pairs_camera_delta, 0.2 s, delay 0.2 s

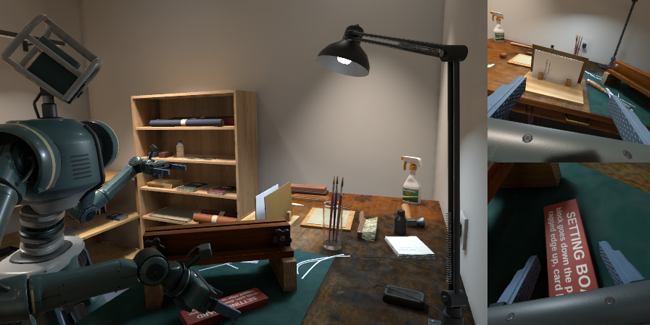R -42 323 762, 69 56 46, 48 13 -87, 79. L -292 32 1431, 91 10 -39, -40 14 -90, 110. Base. Camera 454, -3 -99 -15

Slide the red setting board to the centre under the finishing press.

R: position x=+0 y=-23 z=-10 rotation rx=+0.0 ry=-1.5 rz=-0.2 | base forward=+0 left=+0 turn_left=+0.0
